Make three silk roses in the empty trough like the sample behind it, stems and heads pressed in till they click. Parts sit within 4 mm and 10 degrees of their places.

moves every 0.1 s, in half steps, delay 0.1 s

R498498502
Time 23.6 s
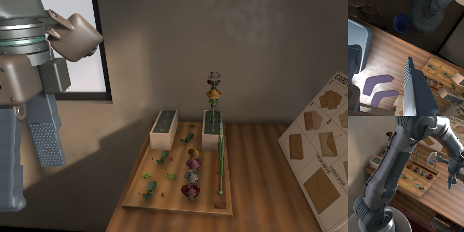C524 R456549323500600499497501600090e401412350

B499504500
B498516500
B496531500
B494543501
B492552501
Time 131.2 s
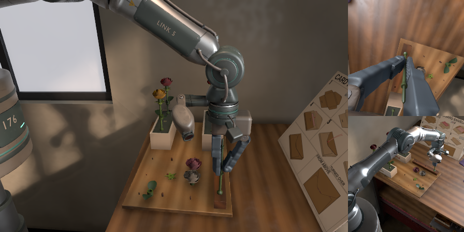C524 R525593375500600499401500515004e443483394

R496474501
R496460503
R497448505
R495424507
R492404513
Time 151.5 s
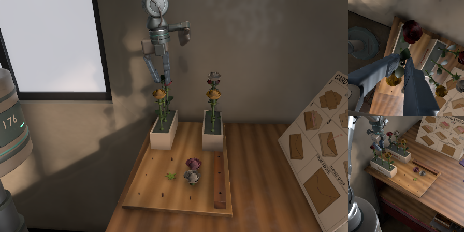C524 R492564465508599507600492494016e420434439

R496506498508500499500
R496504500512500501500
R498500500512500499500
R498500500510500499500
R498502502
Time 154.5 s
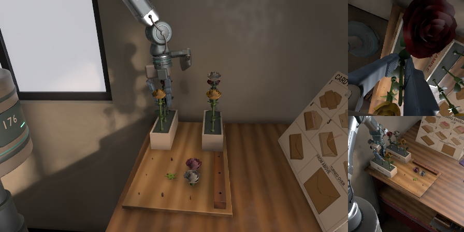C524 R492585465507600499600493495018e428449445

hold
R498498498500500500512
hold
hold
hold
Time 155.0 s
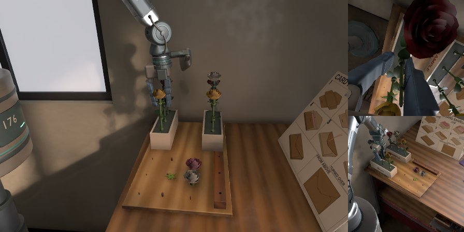C524 R492585465507600499600493495030e428449445

R498496498
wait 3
R504494498
R508488498
R504478498
R500462498
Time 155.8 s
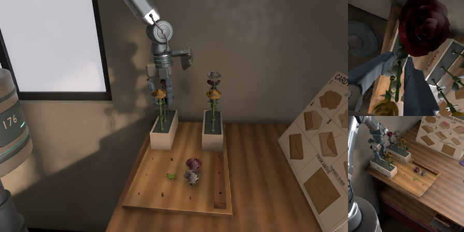C524 R493584465507600499600493495030e428449445

R498440498
R498422498
R496408498
R498404492500498502512
R502420462500494500500
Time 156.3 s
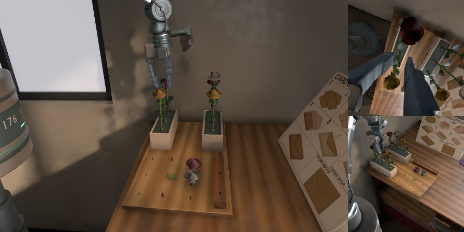C524 R493565465507600499600493495030e422438443

R507448428500488500500
R508484404500484500500
R508512396500480498500
R509530400500478498500
R507538404500478498500
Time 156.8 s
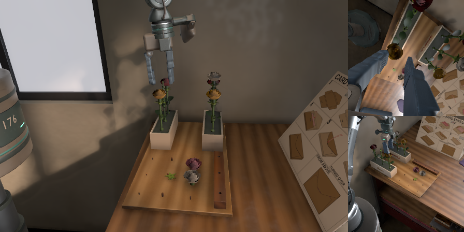C524 R495559444508600500599492510042e419431432

R506544409500476498500
R506550412501474498500
R507556416501474496500
R506562421500476496500
R506568427499476497500
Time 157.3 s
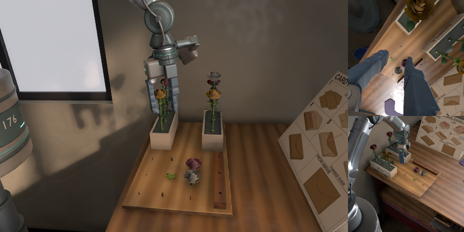C524 R498573420509599504594490532042e426438418

R504576434499476497500
R504584444501478498500
R503588453501480498500
R502586467500482497500
R498580480500486497500
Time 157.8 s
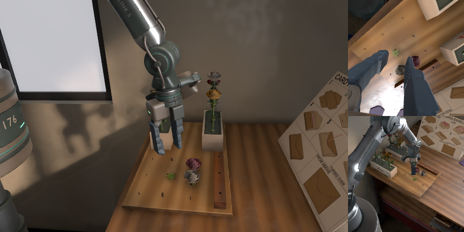C524 R499596404509599506585489551042e436453407

R498562493
R499542499500498497500
R497518500
hold
R499496501
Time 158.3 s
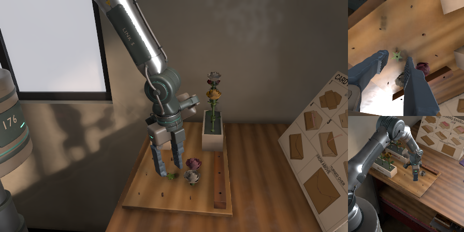C524 R499608403511599507582487555042e440465404

hold
hold
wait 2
R499496504
hold
hold
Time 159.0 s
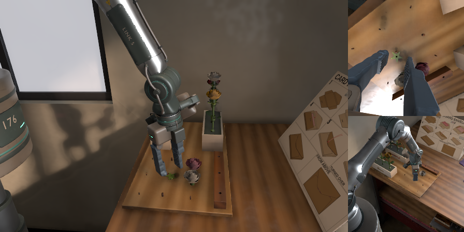C524 R500608403511599507582487555042e440465405

hold
R496510499
R494520497499500501500
R496524499
R497522500
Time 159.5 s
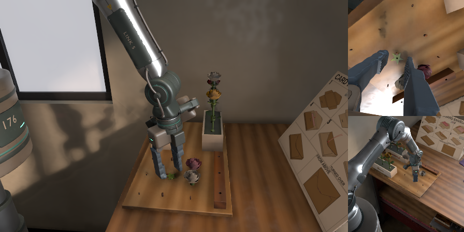C524 R499611403510599506582488555042e441467405

R496518499
R496514499
R497506500
hold
R497500500501500499486
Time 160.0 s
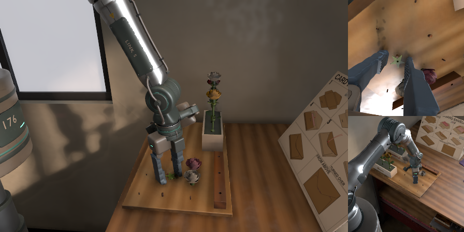C524 R499615402510599506583488555042e442471404

hold
hold
R499500501
hold
hold
hold
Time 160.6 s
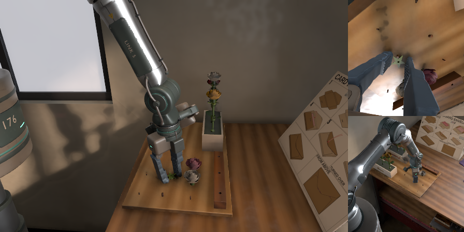C524 R499616402510599507583488555032e442471404

hold
R500484503
R500466503500496500500
R497440506500482500500
R492420511500464500500
R492404524500446500500
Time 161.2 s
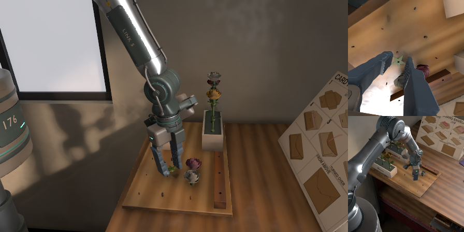C524 R499607403510599508577487563032e440465404

R490402536498434501500
R489406542499426503500
R487412548501422502500
R486420552501420502500
R485426555500420502500
